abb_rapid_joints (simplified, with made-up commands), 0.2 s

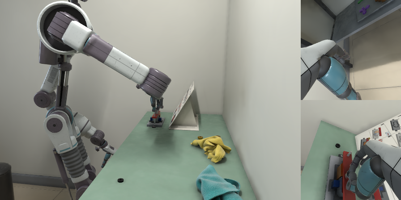R joints 67 18 -92 103 33 -58 47, 523 212 859, -1 0 -100, 67 74 -1, 0, tips 24 49 131, 30 65 133, 9 54 88. L joints -25 13 -5 88 -19 -23 26, 215 303 444, -7 16 -99, -100 -1 6, 119, tips 22 14 152, 30 -130 154, 6 -130 154. Torso joints 564. Camera 182 -1447 1281, 17 97 -20, 98 -18 0
T_ROB_R: MoveAbsJ [66.5,17.8,-91.6,102.6,32.6,-58.5,47.0], v10, fine, tool0;
T_ROB_R: g_MoveTo 0.0;
T_ROB_R: Set_thumb [24.1,49.3,131.5];
T_ROB_R: Set_index [29.7,64.9,133.2];
T_ROB_R: Set_middle [8.6,53.8,87.6];
T_ROB_L: MoveAbsJ [-25.3,12.9,-5.2,87.6,-18.7,-23.1,26.4], v10, fine, tool0;
T_ROB_L: g_MoveTo 119.0;
T_ROB_L: Set_thumb [21.5,13.6,151.9];
T_ROB_L: Set_index [29.9,-129.7,153.6];
T_ROB_L: Set_middle [5.8,-130.2,154.5];
Set_torso [563.7];

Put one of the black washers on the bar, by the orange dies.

T_ROB_R: MoveAbsJ [69.2,17.1,-90.8,104.4,35.0,-61.1,47.7], v300, fine, tool0;
T_ROB_R: g_MoveTo 25.3;
T_ROB_R: Set_thumb [24.1,25.7,133.6];
T_ROB_R: Set_index [24.6,91.6,135.8];
T_ROB_R: Set_middle [8.6,54.3,92.8];
T_ROB_L: MoveAbsJ [-25.3,12.9,-5.2,87.6,-18.7,-23.1,26.5], v30, fine, tool0;
T_ROB_L: Set_thumb [21.6,13.5,151.9];
